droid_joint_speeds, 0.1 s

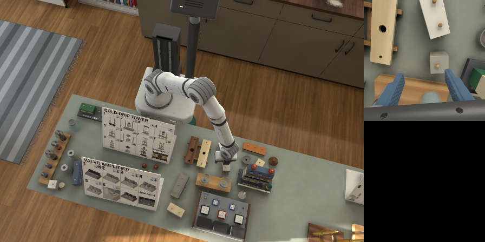R joints -59 41 107 0 32 44, 326 446 890, 0 -1 -100, -26 96 -1, 66. Torso joints 562. Base. Camera 824 285 2474, -39 -7 -92, -24 97 3

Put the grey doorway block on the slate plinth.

[-0.09, 0.23, -0.17, -0.01, -0.07, -0.01, 0.40, 0.000, 0.000, 0.000, 0.00]
